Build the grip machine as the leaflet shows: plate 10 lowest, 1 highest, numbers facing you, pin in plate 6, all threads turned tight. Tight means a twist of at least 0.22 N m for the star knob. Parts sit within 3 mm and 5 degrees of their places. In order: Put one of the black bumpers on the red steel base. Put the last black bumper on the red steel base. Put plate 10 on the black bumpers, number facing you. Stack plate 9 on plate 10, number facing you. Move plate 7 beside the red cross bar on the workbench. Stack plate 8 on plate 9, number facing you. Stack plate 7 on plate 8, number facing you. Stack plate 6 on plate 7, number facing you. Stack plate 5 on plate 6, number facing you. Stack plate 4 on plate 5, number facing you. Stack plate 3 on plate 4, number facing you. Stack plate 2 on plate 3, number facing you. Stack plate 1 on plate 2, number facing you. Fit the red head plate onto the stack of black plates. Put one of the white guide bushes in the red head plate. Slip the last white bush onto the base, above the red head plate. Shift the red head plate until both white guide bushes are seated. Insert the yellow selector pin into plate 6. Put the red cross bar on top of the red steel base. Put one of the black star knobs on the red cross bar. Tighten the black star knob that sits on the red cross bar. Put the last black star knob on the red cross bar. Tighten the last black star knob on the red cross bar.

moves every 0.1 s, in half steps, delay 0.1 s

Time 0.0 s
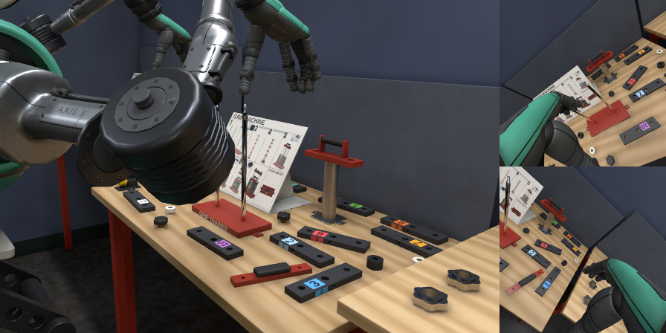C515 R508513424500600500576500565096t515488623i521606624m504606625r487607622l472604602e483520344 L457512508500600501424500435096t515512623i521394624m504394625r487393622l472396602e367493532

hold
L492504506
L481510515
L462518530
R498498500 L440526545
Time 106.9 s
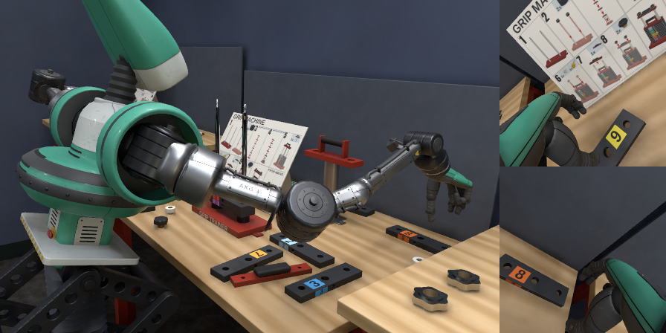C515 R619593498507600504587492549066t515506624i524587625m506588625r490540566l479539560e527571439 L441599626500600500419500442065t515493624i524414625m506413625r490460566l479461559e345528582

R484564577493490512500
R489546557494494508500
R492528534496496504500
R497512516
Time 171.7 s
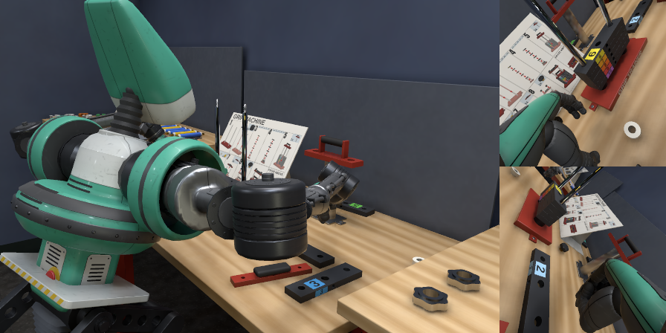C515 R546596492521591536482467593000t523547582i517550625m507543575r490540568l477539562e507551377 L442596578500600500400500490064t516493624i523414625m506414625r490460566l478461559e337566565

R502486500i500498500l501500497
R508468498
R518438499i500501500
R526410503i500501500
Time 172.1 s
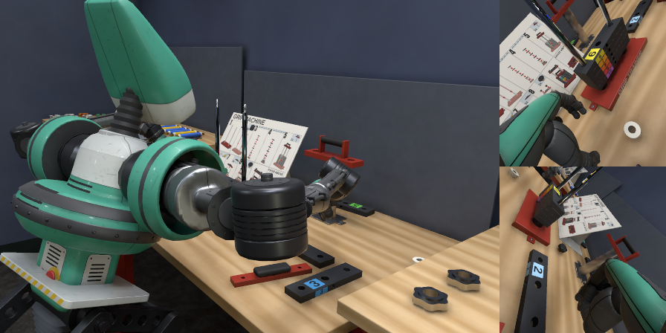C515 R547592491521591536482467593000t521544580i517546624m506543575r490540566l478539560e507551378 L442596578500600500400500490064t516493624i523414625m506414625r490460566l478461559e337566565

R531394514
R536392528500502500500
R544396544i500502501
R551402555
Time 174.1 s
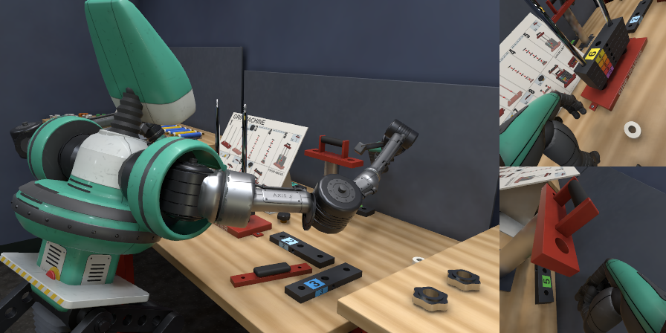C515 R596588555520591536482467593000t521544580i518548625m506543575r490540566l478539560e543577454 L442596578500600500400500490064t516493624i523414625m506414625r490460566l478461559e337566565

R489586525
R493558516
R494528508502500498500
hold
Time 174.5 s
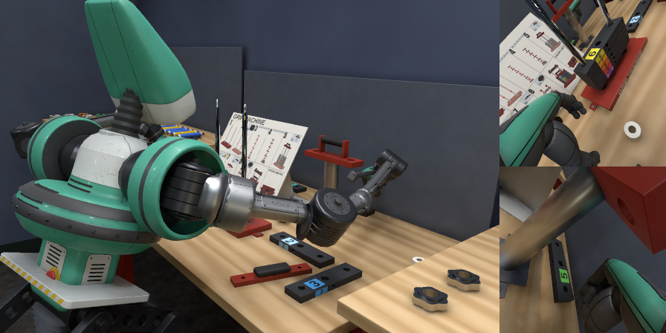C515 R595604560520591536482467593000t521544580i518548625m506543575r490540566l478539560e541583456 L442597578500600500400500490064t516493624i523414625m506414625r490460566l478461559e337566565

R500500498
hold
hold
R500498500e504486496
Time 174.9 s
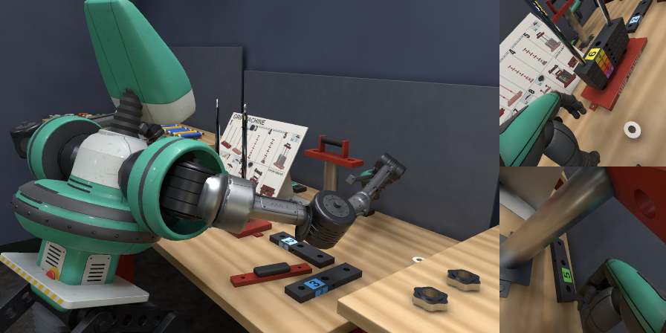C515 R595605560521591537482467593000t521544580i518548625m506543575r490540566l478539560e541583455 L442597578500600500400500490064t516493624i523414625m506414625r490460566l478461559e337566565

Re509474489
Re509468487
Re509470489
R500496500e508468492
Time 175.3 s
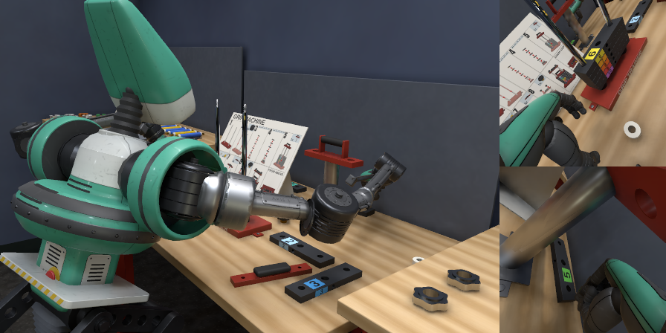C515 R595605560521591537482467593000t521544580i518548625m506543575r490540566l478539560e543577453 L442596578500600500400500490064t516493624i523414625m506414625r490460566l478461559e337566565

R500498500e506470494
Re506470496
Re504470496
Re504470496
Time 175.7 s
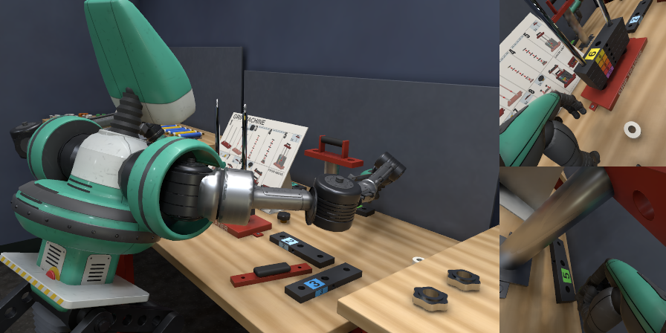C515 R595605560521591536483467593000t521544580i518548625m506543575r490540566l478539560e544571452 L442597578500600500400500490064t516493624i523414625m506414625r490460566l478461559e337566565

R498496500
hold
hold
hold
R500500500
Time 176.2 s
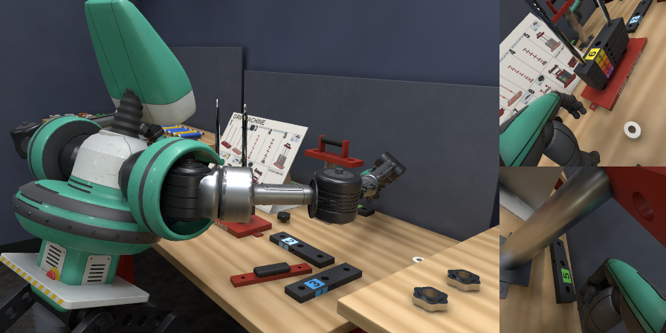C515 R595605560521591536483467593000t521544580i518548625m506543575r490540566l478539560e544568452 L442596578500600500400500490064t516493624i523414625m506414625r490460566l478461559e337566565

R500504506
R499508514
R495514526
R496520532500498498500
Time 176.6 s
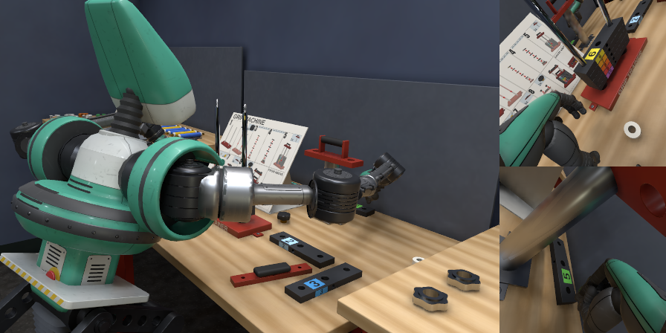C515 R595606563520591537482467593000t521544580i518548625m506543575r490540566l478539560e544569455 L442596578500600500400500490064t516493624i523414625m506414625r490460566l478461559e337566565

R496524532
R497524526
R499520516e493502520
R498518506e496502508
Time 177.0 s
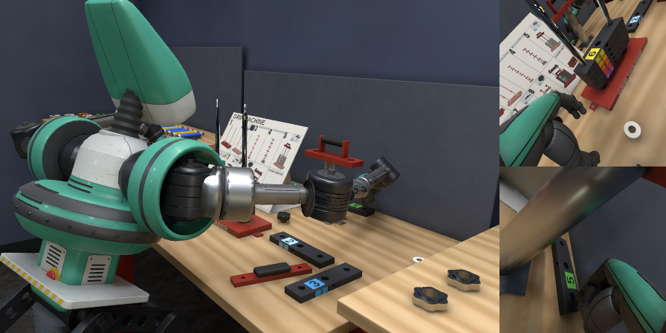C515 R594611568521591536481467593000t521544580i518548625m506543575r490540566l478539560e542571462 L442597578500600500400500490064t516493624i523414625m506414625r490460566l478461559e337566565

R498518500
R500518498
R500514498
R500516500i499500500
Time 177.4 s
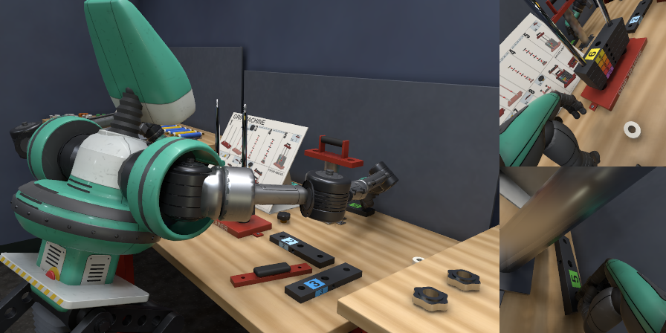C515 R594614569521590537482466592000t521544580i518548625m506543575r490540566l478539560e541572462 L442596578500600500400500490064t516493624i523414625m506414625r490460566l478461559e337566565

hold
hold
Ri500497499
Ri500496499
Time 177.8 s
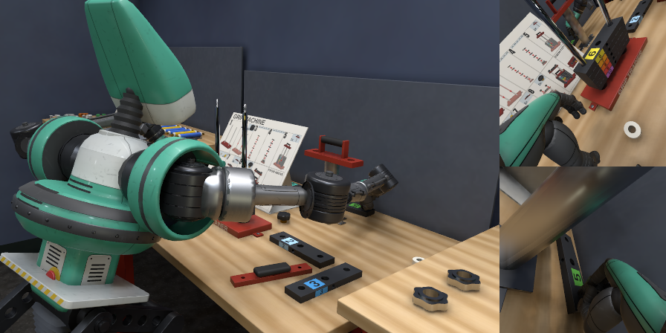C515 R594616569521591537482467593000t521544580i517551625m506543575r490540566l478539560e541573463 L442597578500600500400500490064t516493624i523414625m506414625r490460566l478461559e337566565

R498500496
R500502494i501495499
R505502488
R513502477
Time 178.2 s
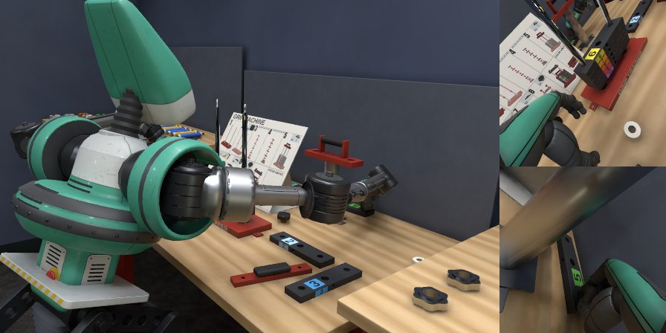C515 R594616568521591537481467592000t521544580i517550625m506543575r490540566l478539560e541573462 L442597578500600500400500490064t516493624i523414625m506414625r490460566l478461559e337566565

R520502465
R529502450500502500500i500496499
R533502442i500494498
R535502436
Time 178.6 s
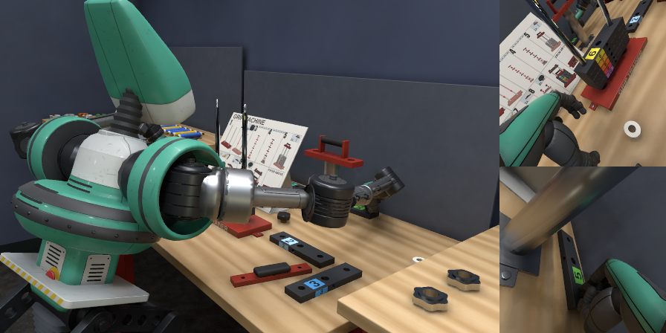C515 R598616560521591537482467592000t521544580i516555626m506543575r490540566l478539560e543574456 L442597578500600500400500490064t516493624i523414625m506414625r490460566l478461559e337566565

R532502434i501491497
R528502430i501491497
R522502429i502490497
R514502427i502490497
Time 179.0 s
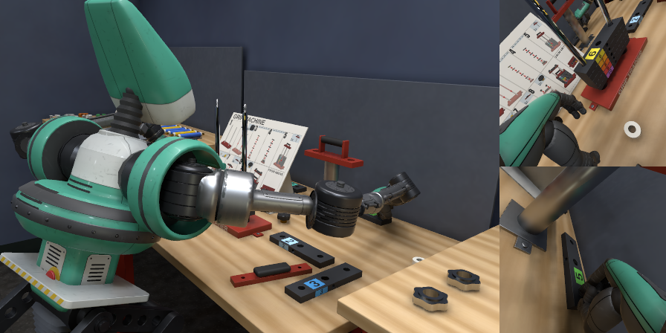C515 R603616547521590537482467592000t521544580i516553626m506543575r490540566l478539560e544574446 L442597578500600500400500490064t516493624i523414625m506414625r490460566l478461559e337566565

R506502428
R496502428i502487495
R488502429i502487495
R478502433i502488495
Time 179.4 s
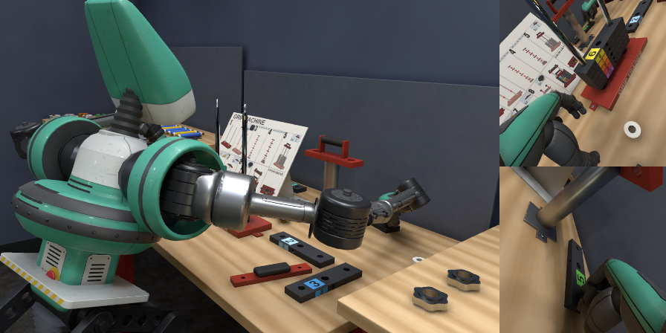C515 R602616534522590537482467593000t521544580i518548624m506543575r490540566l478539560e544574432 L442597578500600500400500490064t516493624i523414625m506414625r490460566l478461559e337566565

R469502438i502489495
R459502444i501490496
R453502448i500491496
R447500453
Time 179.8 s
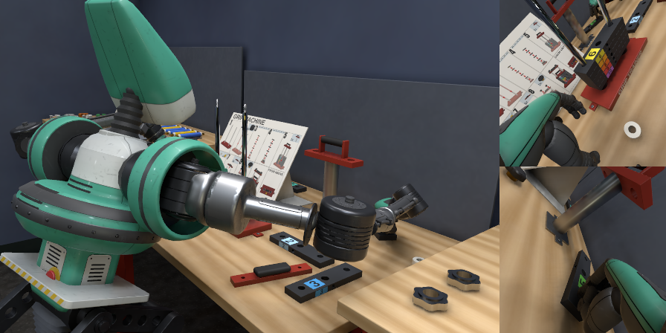C515 R594616523522590537482467593000t521544580i518545623m506543575r490540566l478539560e541572417 L442597578500600500400500490064t516493624i523414625m506414625r490460566l478461559e337566565

R444500457i501494497
R440502463
R438502467i501495498
R436502469
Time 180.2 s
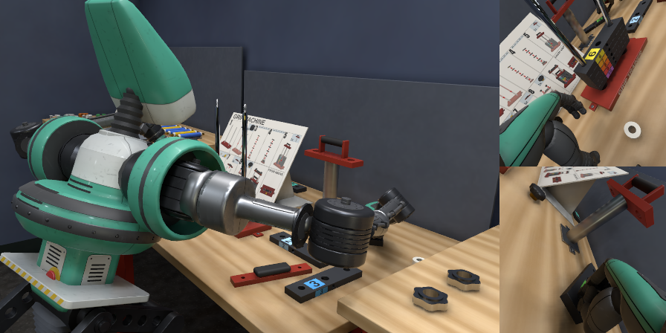C515 R583617516522590537483466593000t521544580i518544623m506543575r490540566l478539560e536568406 L442597578500600500400500490064t516493624i523414625m506414625r490460566l478461559e337566565

R434502472i500495498
R433502476498498500500i500496498
R433502478
R439502481
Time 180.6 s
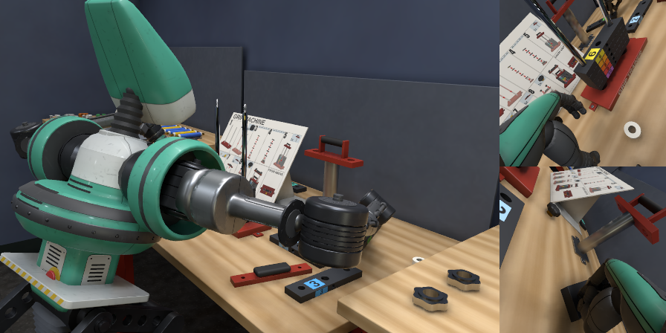C515 R570617511522591536482467593000t521544580i518545623m506543575r490540566l478539560e531564397 L442597578500600500400500490064t516493624i523414625m506414625r490460566l478461559e337566565

R449504485
R465502490
R480502495
Ri500497499
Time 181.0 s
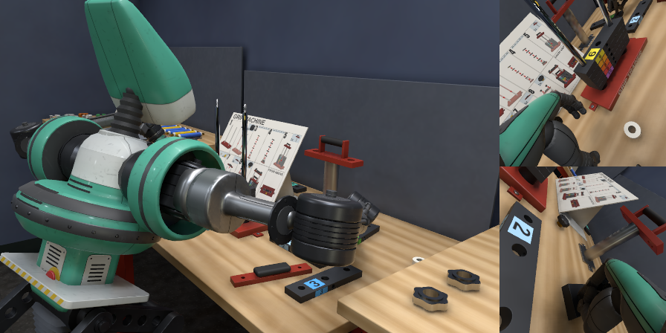C515 R563617509522591536482467593000t521543580i518544623m506543575r490540566l478539560e529562394 L442597578500600500400500490064t516493624i523414625m506414625r490460566l478461559e337566565

Ri500498499
Ri499499500
Ri499500500
Ri499501500
R498496500i499503501
R500486500
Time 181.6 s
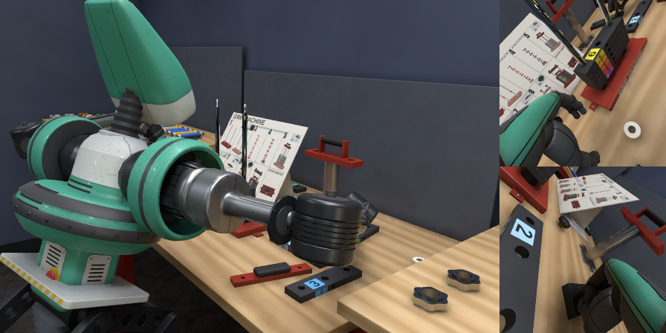C515 R563617509521591536482467593000t521544580i518545623m506543575r490540566l478539560e529562394 L442597578500600500400500490064t516493624i523414625m506414625r490460566l478461559e337566565

R502470500
R504458502
R506452502i499503501
R504448500
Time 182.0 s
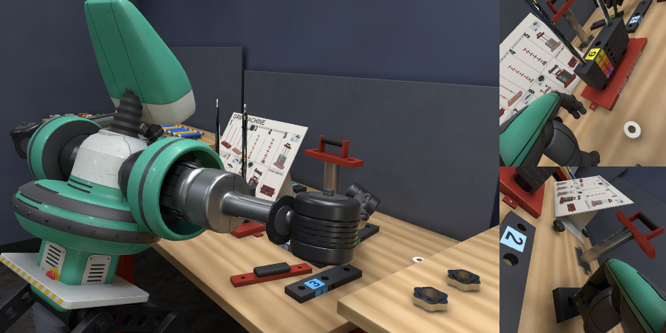C515 R563609509521591536482467593000t521544580i517546624m506543575r490540566l478539560e528561394 L442596578500600500400500490064t516493624i523414625m506414625r490460566l478461559e337566565

R502454500
R500468500
R500484500
hold
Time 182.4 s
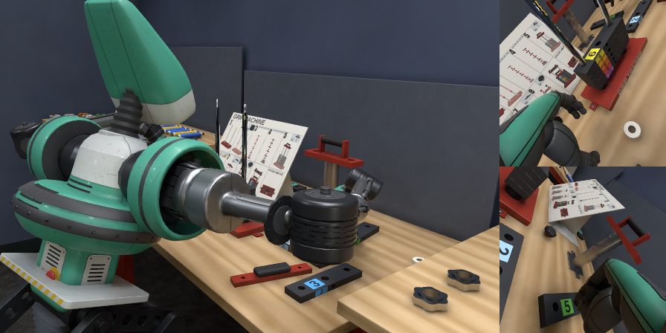C515 R564602509521591536482467593000t521544580i517548625m506543575r490540566l478539560e528560393 L442596578500600500400500490064t516493624i523414625m506414625r490460566l478461559e337566565

hold
hold
R496488496 L489496511
R489476489 L473492521
R476458471 L452486539
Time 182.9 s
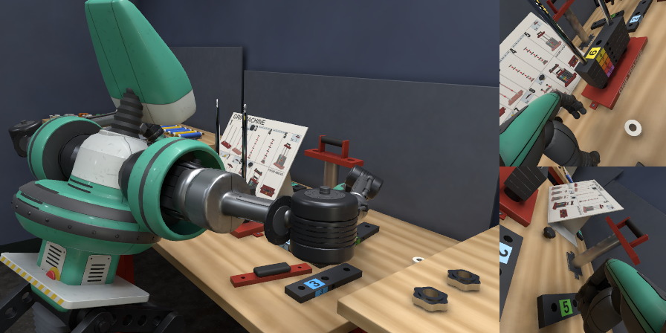C515 R563600508521591536482467593000t521544580i517548625m506543575r490540566l478539560e527559392 L440596580500600500400500490064t516493624i523414625m506414625r490460566l478461559e335562563

R464446456 L435482552
R457440444 L421478562
R455442444 L418478567
R464456456 L418480569
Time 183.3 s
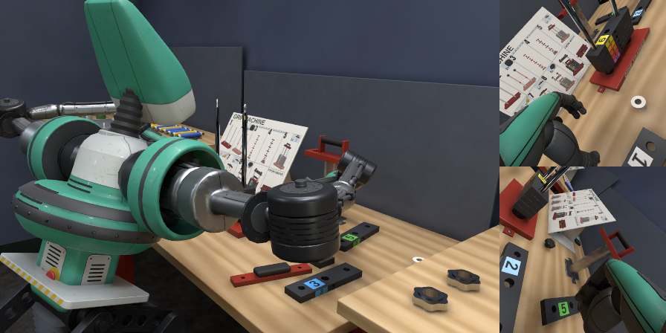C515 R555589498521591536482467593000t521544580i517548625m506543575r490540566l478539560e516554383 L425592592500600500400500490064t516493624i523414625m506414625r490460566l478461559e328546551

R474470471 L418480569
R487486485 L421480564
L427482558
L444488545
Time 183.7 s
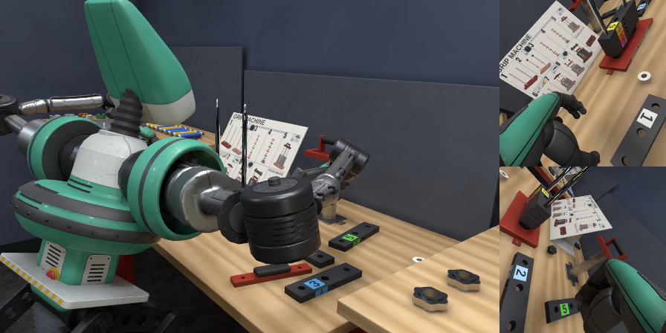C515 R551585494521591536482467593000t521544580i517548625m506543575r490540566l478539560e511553379 L409588606501600500400501490064t516493624i523414625m506414625r490460566l478461559e326544548

L464490530
L483496515
L494498504
hold
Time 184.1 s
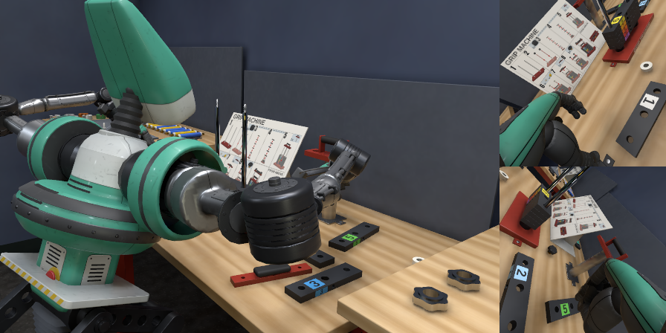C515 R551585494521591536482467593000t521544580i517548625m506543575r490540566l478539560e511553380 L404587610500600500400500491064t516493624i523414625m506414625r490460566l478461559e326545548

hold
R500490500 L500492498
R498474498502502500500e500480496 L498476498502500500500e494492500
R498456496e500456492 L498456498e490480501
R498446496502500498500e502440494 L498444498e492468504
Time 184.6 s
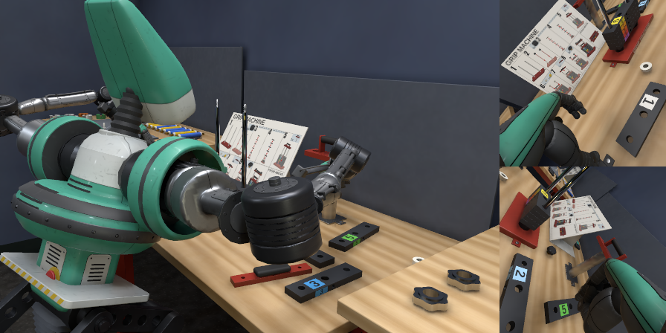C515 R551581494521591537482466592000t521544580i517548625m506543575r490540566l478539560e511549379 L404583610500600501400500491064t516493624i523414625m506414625r490460566l478461559e325543548

R498454498e506444498 L500456496e496470506
R500466502498500500500e508450500 L502466502e496472506
R504480504e508456502 L504482504e498474506
R502498504e506474502 L502498504e502488504
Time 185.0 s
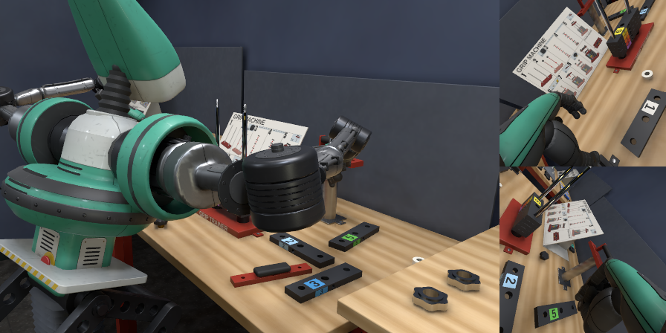C515 R551572493521591537482467593000t521544580i517548625m506543575r490540566l478539560e512538378 L404574610500600501400500491064t516493624i523414625m506414625r490460566l478461559e324537549

Le502498502
L500502500498500500500
R500496500500500500500
R500496498
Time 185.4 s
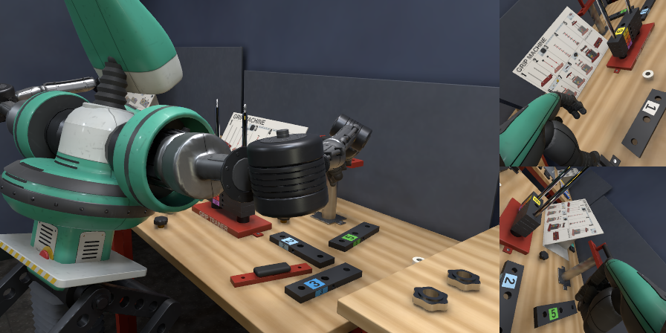C515 R551573494521591536482467593000t521544580i517548625m506543575r490540566l478539560e512537379 L404575610500600500400500491064t516493624i523414625m506414625r490460566l478461559e325537550

B500498498
B502493486
B505484468
B507475451
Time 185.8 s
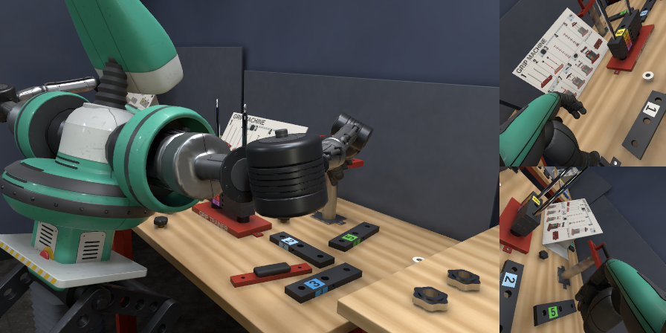C515 R553572489523591535485467593000t521544580i517548625m506543575r490540566l478539560e512537373 L409574610501600500400501493064t516493624i523414625m506414625r490460566l478461559e332537552

B508470442
B508469439
B508472444
R494496502500500500500 B506478457
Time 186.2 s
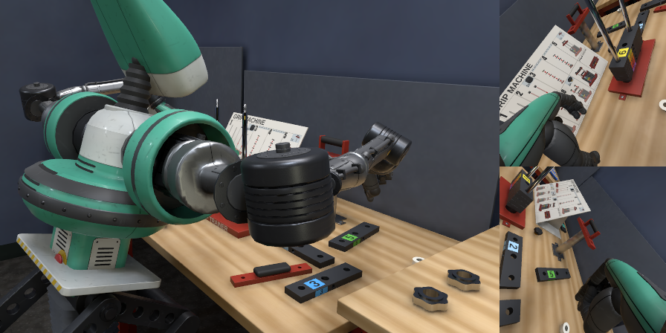C515 R570573459528591532500467594000t521544580i517548625m506543575r490540566l478539560e509537352 L448574602500600500400500510064t516493624i523414625m506414625r490460566l478461559e361537558

B504487475
hold
hold
R496496502
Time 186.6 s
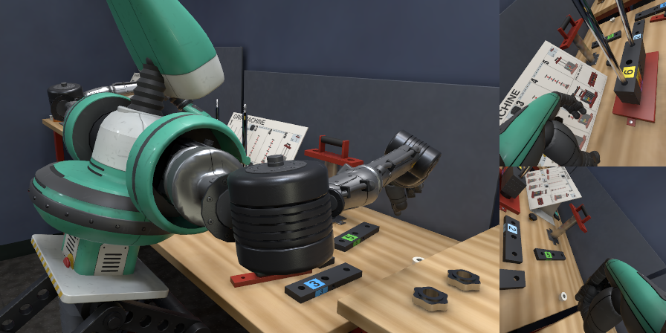C515 R574573448529591530506467594000t521544580i517548625m506543575r490540566l478539560e507537346 L461574597500600500401500516064t516493624i523414625m506414625r490460566l478461559e369537559

hold
hold
hold
hold
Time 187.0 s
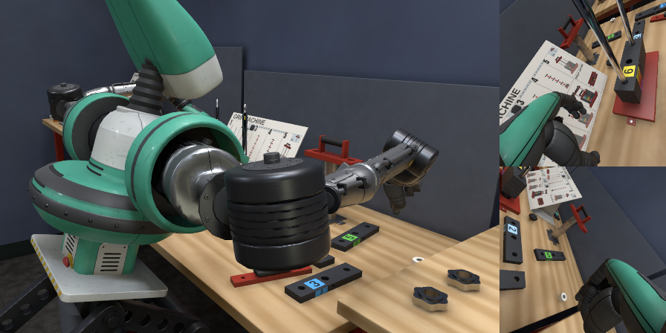C515 R574572448529591530506467594000t521544580i517548625m506543575r490540566l478539560e507537346 L461574598500600500401500516064t516493624i523414625m506414625r490460566l478461559e369537559

hold
Rt500500502i500503501
Rt499498518i499517504m499501511
Rt497481538i501533504m498514534
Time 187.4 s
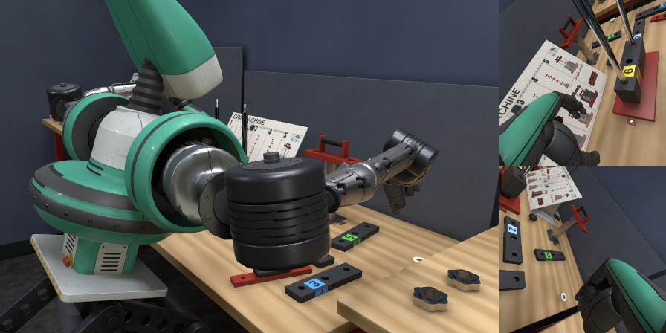C515 R574572448529591530506467594000t521544582i517550625m506543575r490540566l478539560e507537346 L461574598500600500401500516064t516493624i523414625m506414625r490460566l478461559e369537559

Rt495458540i502547500m499537546l501500500
Rt495449522i505539496m501557535
Rt497465505i506524496m502547515
Rt499483498i505512497m501526502
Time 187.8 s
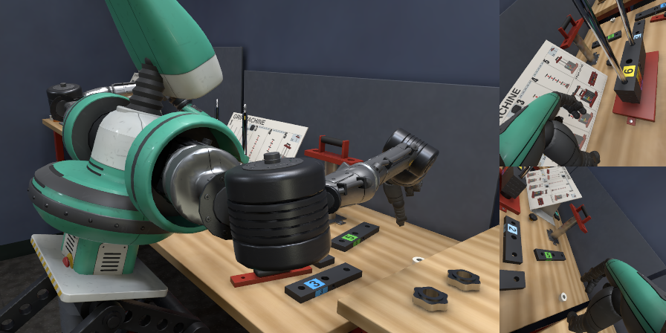C515 R574572448529591530506467594080t516499625i520597627m506590626r490540566l478539560e507537346 L461574598500600500401500516064t516493624i523414625m506414625r490460566l478461559e369537559

Rt500493498m500509499
hold
hold
Rt500499500e502510500
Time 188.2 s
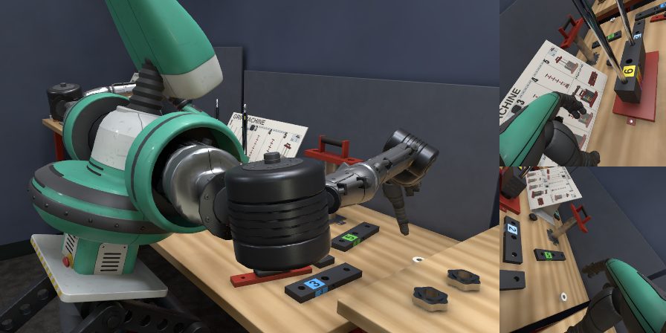C515 R574572448529591530506467594096t515488623i524606624m506606625r490540566l478538560e507537346 L461574598500600500401500516064t516493624i523414625m506414625r490460566l478461559e369537559

Re504520500
Re504530498
Re504532498
Re504534498
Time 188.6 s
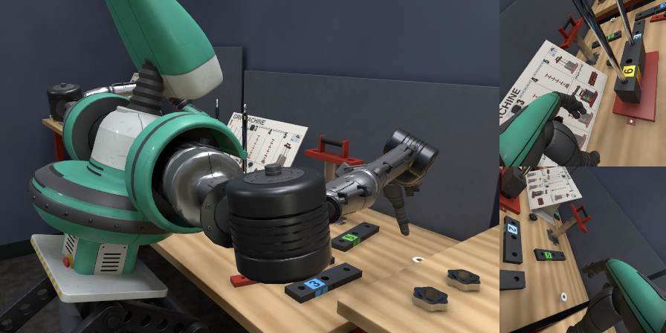C515 R574572448530591530506467594096t515487623i524606624m506606625r490540566l478538560e508543346 L461574598500600500401500516064t516493624i523414625m506414625r490460566l478461559e369537559

Re504530500
R500500500e504530500
Re504526502
Re504528500
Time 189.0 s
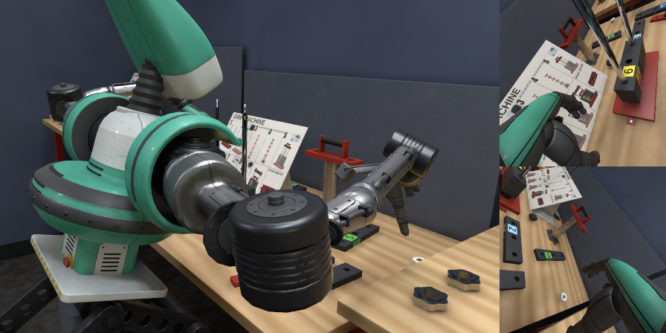C515 R574572448529591530506467594096t515488623i524606624m506606625r490540566l478538560e509549346 L461574598500600500401500516064t516493624i523414625m506414625r490460566l478461559e369537559

R500502498e504528502
Re504524502
Re504528504 Le502506502
hold
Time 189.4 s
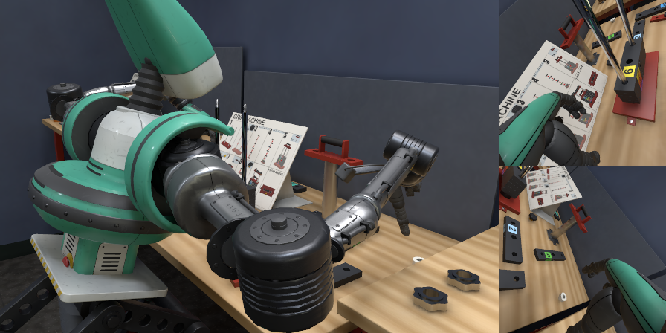C515 R573573448529591530506467594096t515488623i524606624m506606625r490540566l478538560e510555347 L461574598500600500401500516064t516493624i523414625m506414625r490460566l478461559e369537559

hold
hold
hold
hold
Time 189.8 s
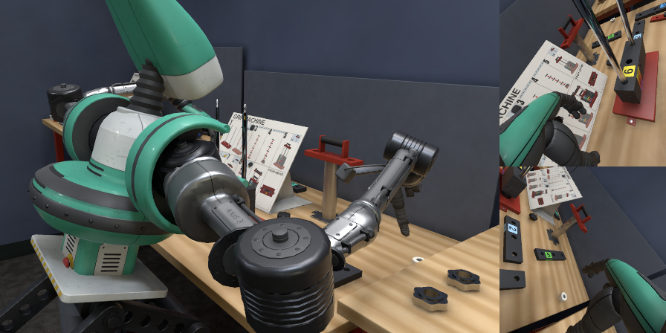C515 R574572448529591530506467594096t515488623i524606624m506606625r490540566l478538560e510555347 L461574598500600500401500516064t516493624i523414625m506414625r490460566l478461559e369537559

R505502516496494502500t500508501i500497501m500497500
R510506538492484506500t500514501i500491501m500491500
R516514567489468511500t500515501i500489501m500488500
R519522591483456513500t500506500i500489500m500488500
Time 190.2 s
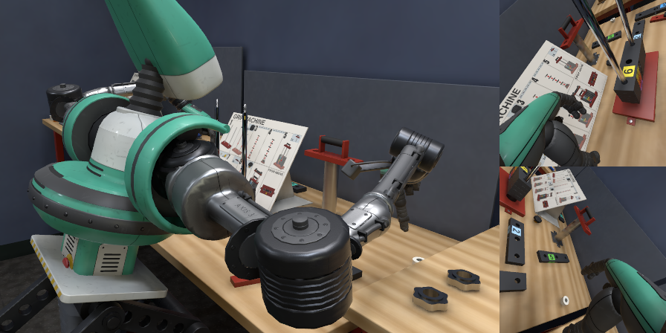C515 R575574455522593528496472596081t515501624i524596626m506597625r490540566l478538560e520551352 L461574598500600500401500516064t516493624i523414625m506414625r490460566l478461559e369537559

R520528609479448511500t500503500m500495500e620440612
R516532615477444511500t500512500m500496500r500500499l501501499e614438638
R510536618476442509500t500504500r501500500l501501500e595450655
R506540616476444505500t500504500i500498500m500497500r501500500e575468668
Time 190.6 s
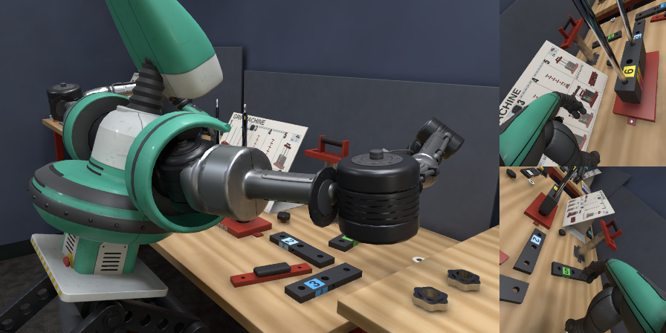C515 R579581477505598517460486591066t515510624i524590626m506590625r490540566l479539559e543539380 L461574598500600500401500516064t516493624i523414625m506414625r490460566l478461559e369537559

R502544616478448503500t500497500i500497500m500497500r500500501
R500548614480454501500r499500500
R498552610484464499500
R498554606488474499500
